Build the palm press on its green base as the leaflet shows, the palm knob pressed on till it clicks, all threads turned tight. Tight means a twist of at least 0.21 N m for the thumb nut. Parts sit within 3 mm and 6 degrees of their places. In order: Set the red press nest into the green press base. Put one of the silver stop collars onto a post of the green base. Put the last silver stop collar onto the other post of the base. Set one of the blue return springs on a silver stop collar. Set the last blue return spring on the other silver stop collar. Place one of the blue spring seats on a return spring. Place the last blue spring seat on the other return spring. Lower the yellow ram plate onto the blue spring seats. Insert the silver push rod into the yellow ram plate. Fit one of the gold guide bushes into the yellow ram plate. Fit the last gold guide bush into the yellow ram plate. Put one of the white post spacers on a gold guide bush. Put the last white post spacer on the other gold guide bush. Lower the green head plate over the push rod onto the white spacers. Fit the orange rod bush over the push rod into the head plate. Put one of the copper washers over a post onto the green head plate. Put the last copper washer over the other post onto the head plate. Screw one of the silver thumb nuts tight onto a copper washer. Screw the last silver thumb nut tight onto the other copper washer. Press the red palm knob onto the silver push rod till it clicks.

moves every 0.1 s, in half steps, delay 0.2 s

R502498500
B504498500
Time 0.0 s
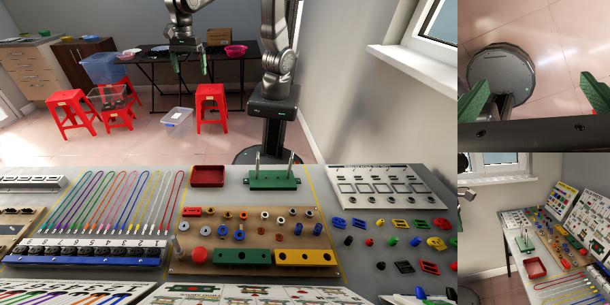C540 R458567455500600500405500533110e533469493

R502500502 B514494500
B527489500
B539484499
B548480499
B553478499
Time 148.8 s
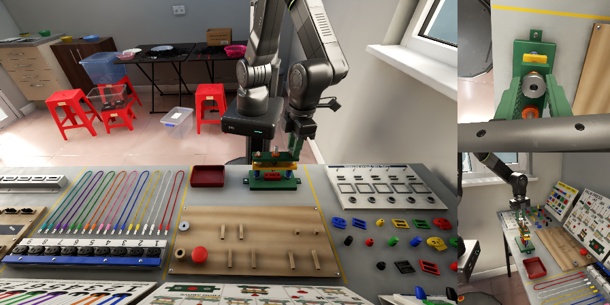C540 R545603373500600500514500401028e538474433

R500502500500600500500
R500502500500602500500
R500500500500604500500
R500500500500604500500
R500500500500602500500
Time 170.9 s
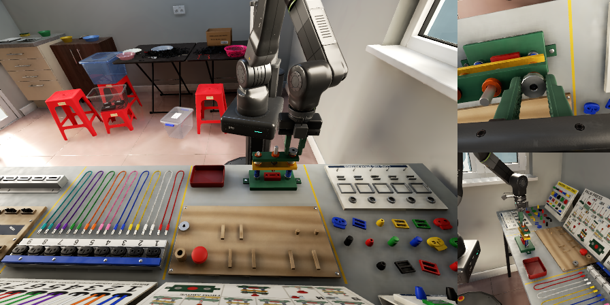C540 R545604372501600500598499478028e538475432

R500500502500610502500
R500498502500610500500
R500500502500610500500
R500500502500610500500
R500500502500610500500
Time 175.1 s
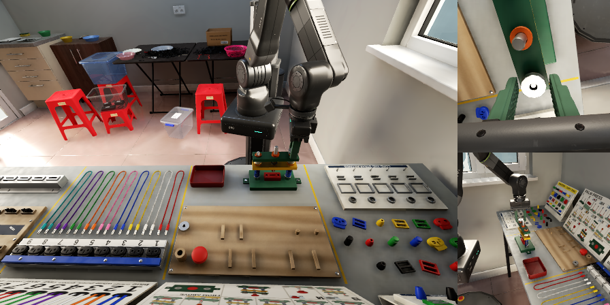C540 R545604373500600500509500600037e538475432

R500498502500390500500
R500498502500390500500
R498498502500390500500
R498500500500390500500
R498500500500392500500
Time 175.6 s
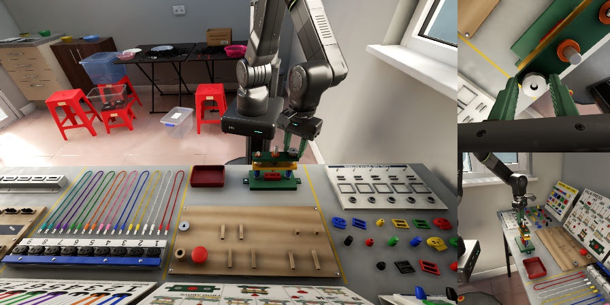C540 R545604373500600500419500559037e538475432

R498500502500392500500
R498498502500390500500
R500498502500390500500
R500498500500392500500
R498500500500392500500
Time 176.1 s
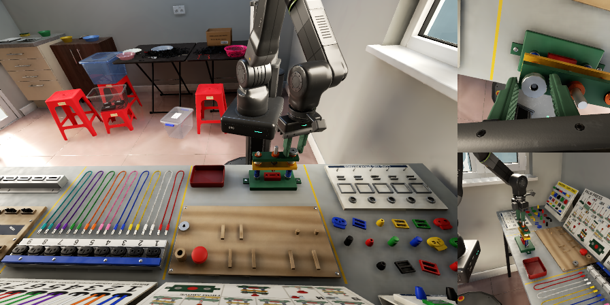C540 R545604373500600500408500461037e538475432

R498500502500390500500
R498498502500390500500
R500498502500390500500
R500498500500390498500
R498500500500392498500
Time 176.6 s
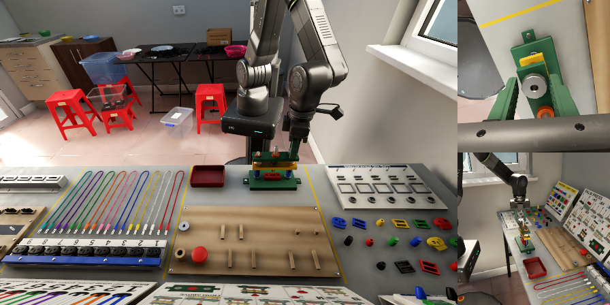C540 R545604373500600500485500401037e538475432

R498500500500392500500
R498498502500390500500
R500498502500390500500
R498498502498392498500
R498500502500390498500
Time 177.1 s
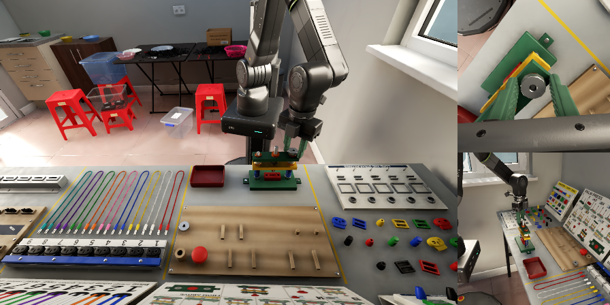C540 R545604373500600501577500436037e538475432

R498500500500398500500
R500500500500436500500
hold
R498498502
R498498502500500500463
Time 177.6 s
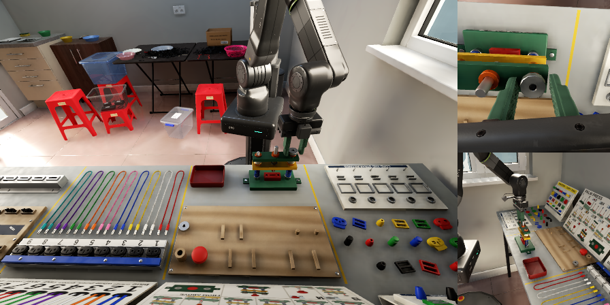C540 R545605373500600501599500511037e538475432

hold
hold
hold
hold
hold
R500498502500508500500
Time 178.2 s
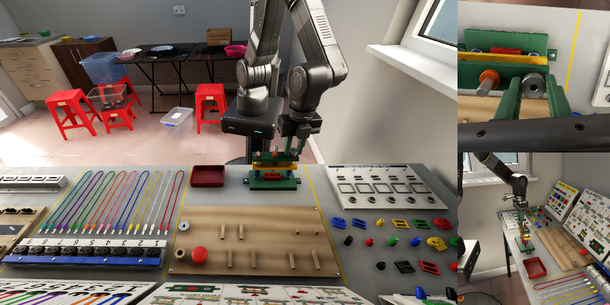C540 R545605373500600501599500511028e538475432

R500498502500542500500
R500498502500578500500
R500498502498596500500
R500498502498598500500
R500498502500598500500
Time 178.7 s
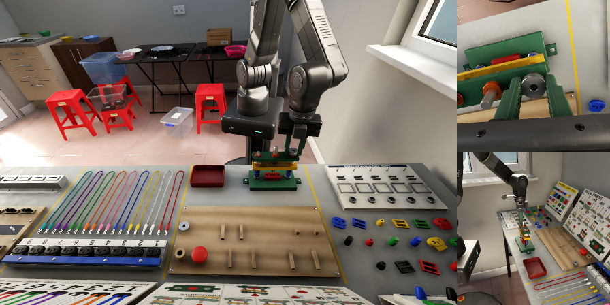C540 R545605373500600501596500472028e538475432

R500498502500600500500
R500498502500600500500
R500498502500600500500
R500500502500600500500
R500500502500598500500
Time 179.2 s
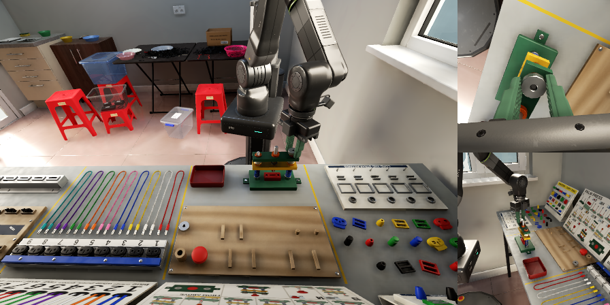C540 R545605373500600500536500407028e538475432

R500498502500598500500
R500498502500600500500
R500498502500600500500
R500498502500598500500
R500498502500598500500
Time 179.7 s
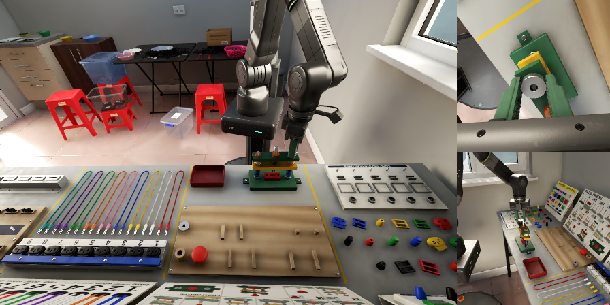C540 R545605373500600500446500416028e538475432

R500498502500598500500
R500500502500600500500
R500500502500596500500
R500498502500580500500
R500498502500562500500
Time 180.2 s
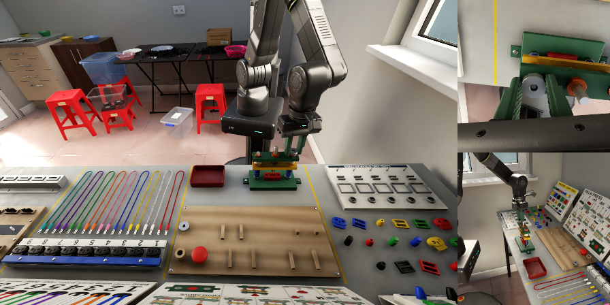C540 R545605373500600500400500492028e538475432

R500498502500554500500
R500498502500554500500
R500498502500554500500
R500498502500554500500
R500498502500554500500
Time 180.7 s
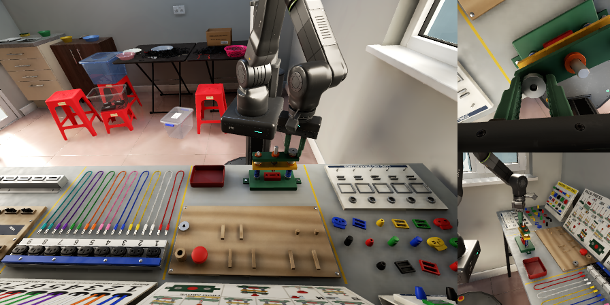C540 R545605373500600500412500547028e538475432

R500498502500556500500
R500500502500556500500
R500500500500552500500
R500500500500534500500
hold
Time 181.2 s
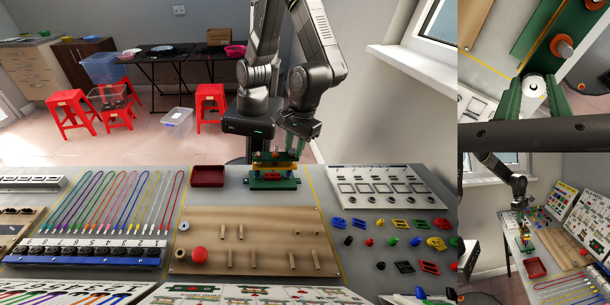C540 R545605373500600500444500583029e538475432

hold
R500500500500504498510
R500500500500504498508
hold
R498498502
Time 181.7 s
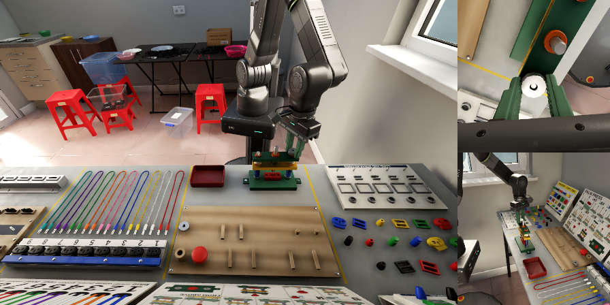C540 R545605373500600500452500588031e538475432

hold
hold
hold
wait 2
R498464500500490500500
R491432498500478500500
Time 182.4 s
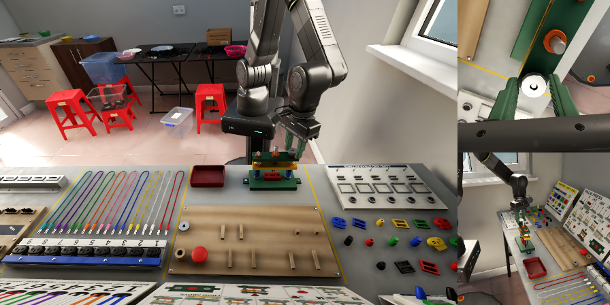C540 R545605373500600500453500588037e538475432

R466432485500470500500
R438454471500466500500
R419484459500464500500
R412510456500462500500
R410526455500462502500
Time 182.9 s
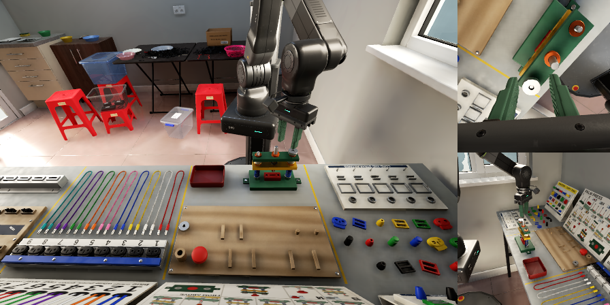C540 R536592368501600500434500575037e533472438

R412532454498462502500
R412536456498462500500
R413536458500462500503
R415538458500464502500
R415540458498464502500
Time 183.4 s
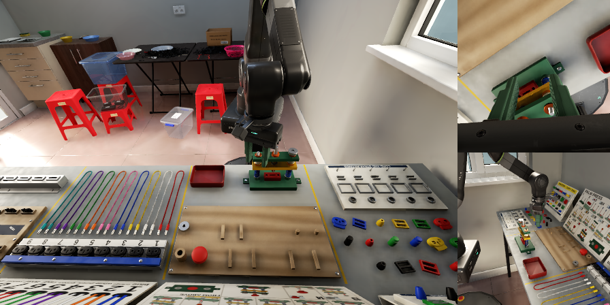C540 R512599355501600500412501547037e525477424

R415540458498462500500
R415540458498462500500
R417540457498462500500
R417540459500462500500
R417542459500464502500
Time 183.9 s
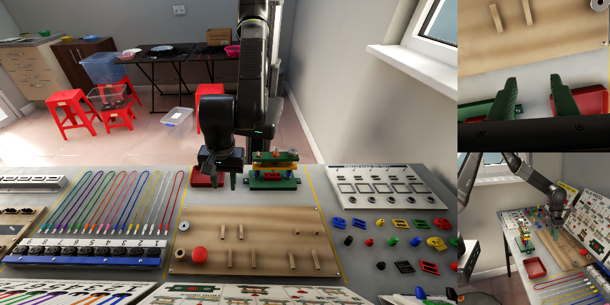C540 R488611343501600500401501513040e514487408

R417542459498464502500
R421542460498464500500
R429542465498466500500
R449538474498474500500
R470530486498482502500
